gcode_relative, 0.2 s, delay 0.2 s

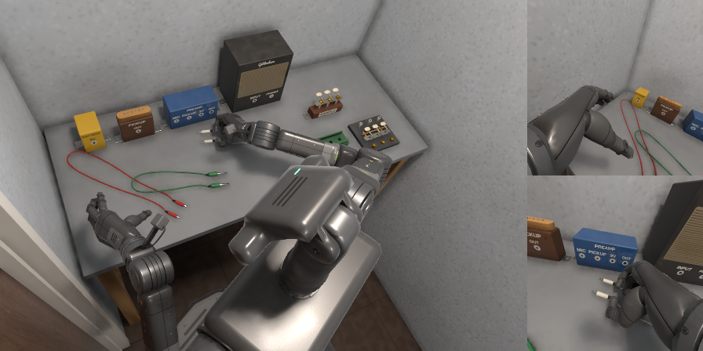R 453 -371 846, 38 32 -87, 78 -61 12, 9, tips 18 30 106, 18 64 108, 6 43 74, -10 40 66, -22 39 60. L 422 14 977, 49 -63 -60, -87 -44 -23, 96, tips 15 12 123, 21 -106 124, 4 -106 125, -13 -107 122, -28 -104 102. Base. Camera 13 231 1854, 20 -50 -85, -79 -59 16

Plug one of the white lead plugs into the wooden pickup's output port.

T1 G91 G1 X4.0 Y4.1 Z-9.4 A-3.4 B2.6 C-0.6 S8.8
T2 G91 G1 X0.4 Y0.1 Z-0.2
